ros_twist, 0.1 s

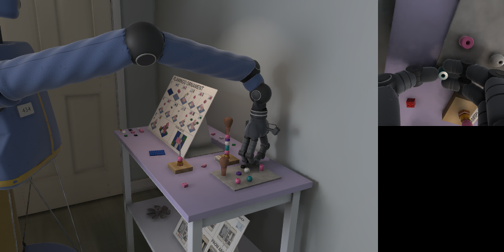R 974 50 12, -1 0 -100, -65 -76 0, 4, tips 0 -15 158, 15 12 160, -15 12 160. Base. Camera 821 -1088 508, -8 95 -30, 100 9 0

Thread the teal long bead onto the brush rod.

twist: {linear: {x: 0.000, y: 0.000, z: 0.000}, angular: {x: 0.00, y: 0.00, z: 0.00}}
gripper: {position: 0.000}
thumb: {thumb_x: 0.000, thumb_y: 0.000, thumb_z: 0.000}
index: {index_x: 0.000, index_y: 0.000, index_z: 0.000}
middle: {middle_x: 0.000, middle_y: 0.000, middle_z: 0.000}
cmd_vel: {linear: {x: 0.000, y: 0.000}, angular: {z: 0.00}}
